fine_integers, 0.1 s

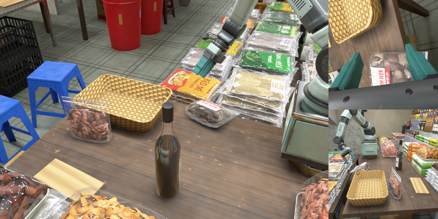R -176 -494 150, 49 -43 -76, -81 10 -58, 76. Camera 874 -191 757, -74 -33 -59, -40 91 0
-17584,-49430,14984,-17479,22296,-10279,7565

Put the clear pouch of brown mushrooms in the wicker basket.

-19628,-44667,13414,-16351,21160,-9977,7565
